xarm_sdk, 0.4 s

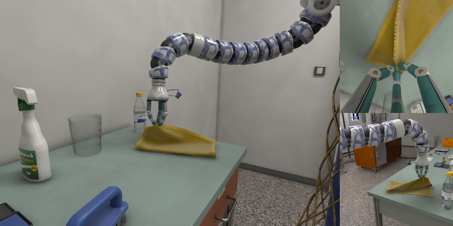R 886 -174 960, 5 9 -99, 44 89 10, 4, tips 0 -6 148, 12 7 148, -8 6 148. Camera 1005 624 1156, -21 -96 -19, -98 21 0
arm.set_servo_cartesian([885.5, -174.3, 959.7, 174.0, 0.2, 153.7])
arm.set_gripper_position(25)
arm.move_thumb(0.0, -6.1, 147.5)
arm.move_index(12.1, 6.7, 148.1)
arm.move_middle(-8.4, 6.1, 148.0)

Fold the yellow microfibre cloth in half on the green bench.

arm.set_servo_cartesian([880.0, -220.2, 925.9, 168.3, 0.0, 153.7])
arm.set_gripper_position(32)
arm.move_thumb(0.0, 9.5, 138.9)
arm.move_index(-8.3, -4.9, 135.4)
arm.move_middle(11.3, -6.5, 135.0)
